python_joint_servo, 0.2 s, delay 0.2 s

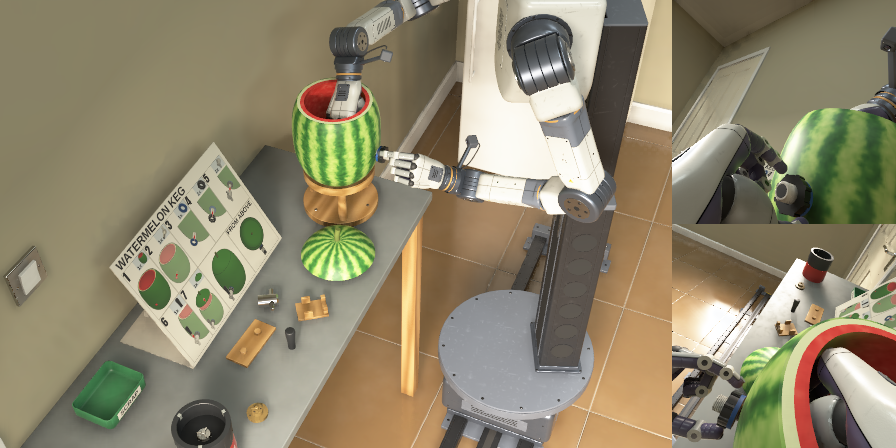R joints 48 27 -63 103 71 -68 2, 432 27 230, -30 6 -95, 40 91 -7, 0, tips 16 38 124, 16 54 126, 6 45 63, -10 43 56, -22 42 51. L joints -24 4 -35 89 34 66 5, 373 50 194, 94 -35 0, -24 -66 -71, 30, tips 15 -15 124, 15 -78 125, 6 -43 74, -10 -40 66, -22 -39 59. Torso joints 920. Base. Camera 323 1679 1593, 8 -71 -70, -100 -6 -5
right.servo_j([0.832, 0.467, -1.104, 1.799, 1.235, -1.191, 0.038])
right.gripper.move(0.000)
right.move_thumb(0.016, 0.038, 0.124)
right.move_index(0.016, 0.054, 0.126)
right.move_middle(0.006, 0.045, 0.063)
right.move_ring(-0.010, 0.043, 0.056)
right.move_little(-0.022, 0.042, 0.051)
left.servo_j([-0.424, 0.070, -0.603, 1.549, 0.585, 1.147, 0.091])
left.gripper.move(0.030)
left.move_thumb(0.015, -0.015, 0.124)
left.move_index(0.015, -0.078, 0.125)
left.move_middle(0.006, -0.043, 0.074)
left.move_ring(-0.010, -0.040, 0.066)
left.move_little(-0.022, -0.039, 0.059)
torso.move(0.920)
base.move(0.000, 0.000, 0.000)

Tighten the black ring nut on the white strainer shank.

right.move_thumb(0.017, 0.051, 0.120)
right.move_index(0.018, 0.042, 0.122)
right.move_little(-0.021, 0.042, 0.051)
left.gripper.move(0.005)
left.move_thumb(0.015, -0.027, 0.124)
left.move_index(0.015, -0.065, 0.125)
left.move_ring(-0.010, -0.040, 0.065)
left.move_little(-0.022, -0.039, 0.058)
